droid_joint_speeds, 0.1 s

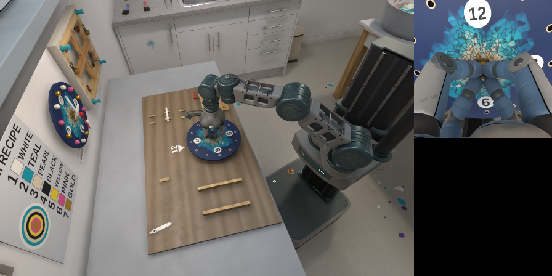R joints -51 102 50 49 3 81 102, 479 -276 69, -1 0 -100, -91 -41 1, 6, tips 0 -13 154, 12 0 154, 0 12 155, -13 0 155. Torso joints 539. Base. Camera 786 300 839, -27 -57 -77, -87 50 -6

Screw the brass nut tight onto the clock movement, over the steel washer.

[0.05, -0.04, -0.02, 0.03, -0.06, 0.01, 2.13, 1.00, 0.000, 0.000, 0.000, 0.000, 0.000, 0.000, 0.000, 0.000, 0.000, 0.000, 0.000, 0.000, -0.002, 0.000, 0.000, 0.00]
